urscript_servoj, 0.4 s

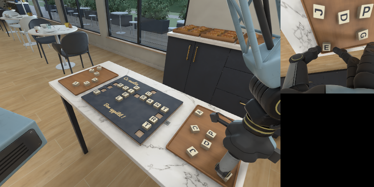R joints 48 45 -19 105 24 34 -47, 361 -583 56, -1 -1 -100, 82 -57 0, 36, tips 0 -31 176, 30 122 159, 0 28 178, -30 124 157. Torso joints 547. Camera 58 -404 485, 76 29 -58, 36 -93 1
servoj([0.8356, 0.7841, -0.3358, 1.8275, 0.4117, 0.5922, -0.8157])
rq_move(195)
set_thumb([0.000, -0.031, 0.176])
set_index([0.030, 0.122, 0.159])
set_middle([0.000, 0.028, 0.178])
set_ring([-0.030, 0.124, 0.157])
set_torso([0.547])

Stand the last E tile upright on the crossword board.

servoj([0.8408, 0.7881, -0.3294, 1.8270, 0.4146, 0.5891, -0.8209])
rq_move(196)
set_index([0.030, 0.125, 0.156])
set_ring([-0.030, 0.124, 0.158])
